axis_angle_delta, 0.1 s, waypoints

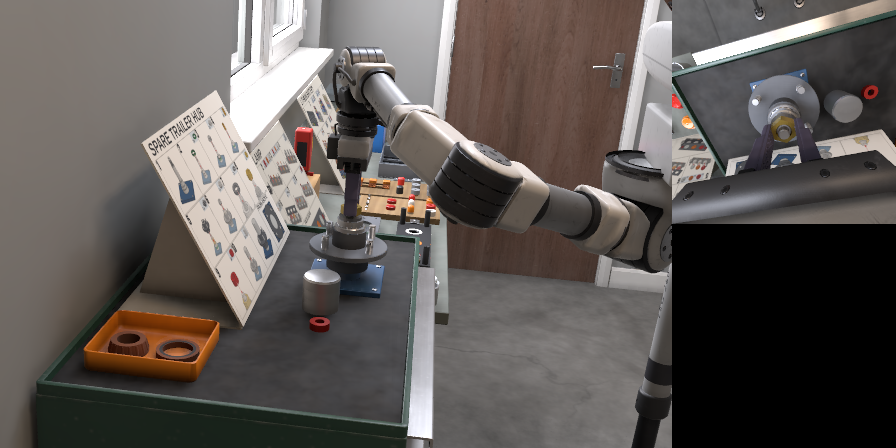R 678 -88 134, 0 0 -100, 1 100 0, 29. Base. Camera 582 1265 567, 8 -94 -33, -99 -11 7

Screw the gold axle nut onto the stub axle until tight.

position: -0.1 0.1 0.1; rotation: 0.00 0.00 -1.00 30.6; gripper: 4.2
base: 0.0 0.0 0.0
